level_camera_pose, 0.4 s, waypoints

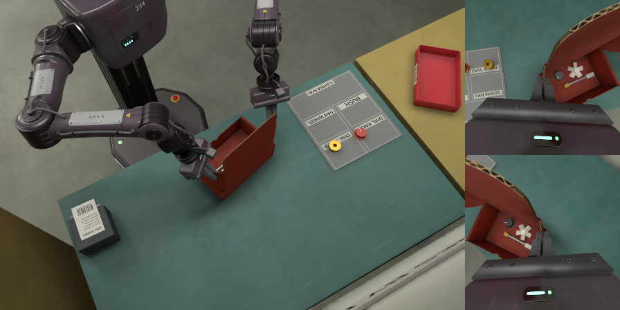R -74 1095 438, 45 88 -14, -28 -1 -96, 2. L 108 1096 616, 12 88 -46, -97 0 -26, 2. Base. Camera 2078, -1 91 42, 100 2 0
R481774360545588486472499404002 L527774404512588454403500474002 B500500500

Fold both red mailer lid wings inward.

R483774362539588474445500417000 L525774403525588460415500447000
